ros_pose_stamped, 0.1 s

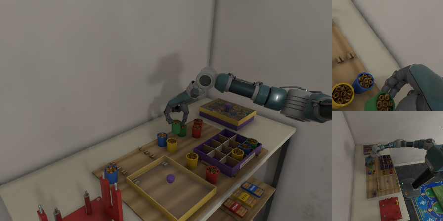R 710 -181 956, 0 0 -100, 91 42 0, 36, tips 15 21 124, 24 72 125, 6 72 125, -10 40 64, -21 39 57. Base. Camera 138 457 1412, 64 -64 -43, -70 -71 2
pose: {position: {x: 0.7098, y: -0.1806, z: 0.9561}, orientation: {x: 0.538, y: 0.843, z: 0.000, w: 0.002}}
gripper: {position: 0.0361}
thumb: {thumb_x: 0.0153, thumb_y: 0.0207, thumb_z: 0.1240}
index: {index_x: 0.0235, index_y: 0.0719, index_z: 0.1252}
middle: {middle_x: 0.0063, middle_y: 0.0717, middle_z: 0.1254}
ring: {ring_x: -0.0100, ring_y: 0.0402, ring_z: 0.0639}
little: {little_x: -0.0210, little_y: 0.0394, little_z: 0.0574}
base: {forward: 0.0000, left: 0.0000, turn_left: 0.000}

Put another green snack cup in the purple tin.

pose: {position: {x: 0.6749, y: -0.1800, z: 0.9841}, orientation: {x: 0.516, y: 0.857, z: 0.001, w: 0.002}}
gripper: {position: 0.0211}
thumb: {thumb_x: 0.0151, thumb_y: 0.0280, thumb_z: 0.1232}
index: {index_x: 0.0231, index_y: 0.0686, index_z: 0.1247}
middle: {middle_x: 0.0063, middle_y: 0.0693, middle_z: 0.1246}
ring: {ring_x: -0.0100, ring_y: 0.0402, ring_z: 0.0609}
little: {little_x: -0.0210, little_y: 0.0394, little_z: 0.0554}
base: {forward: 0.0000, left: 0.0002, turn_left: 0.000}
